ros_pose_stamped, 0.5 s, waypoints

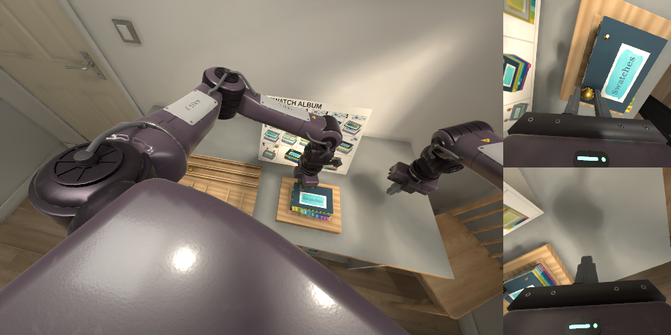R 627 -174 160, 0 0 -100, 12 -99 0, 0. L 484 92 104, 0 0 -100, -77 -63 0, 25. Base. Head 39 58. Camera 112 43 752, 41 33 -85, 62 -78 0
right_pose: {position: {x: 0.6271, y: -0.1744, z: 0.1600}, orientation: {x: -0.998, y: -0.059, z: -0.001, w: 0.001}}
right_gripper: {position: 0.0000}
left_pose: {position: {x: 0.4845, y: 0.0919, z: 0.1040}, orientation: {x: -0.904, y: 0.428, z: 0.001, w: 0.002}}
left_gripper: {position: 0.0247}
base: {forward: 0.0000, left: 0.0000, turn_left: 0.000}
head: {pan: 0.674, tilt: 1.014}

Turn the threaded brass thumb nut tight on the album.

right_pose: {position: {x: 0.6273, y: -0.1750, z: 0.1597}, orientation: {x: -0.998, y: -0.061, z: -0.001, w: 0.001}}
left_pose: {position: {x: 0.4836, y: 0.0913, z: 0.1050}, orientation: {x: -0.512, y: 0.859, z: -0.001, w: 0.001}}
left_gripper: {position: 0.0000}
base: {forward: -0.0001, left: 0.0000, turn_left: 0.000}
head: {pan: 0.668, tilt: 1.011}
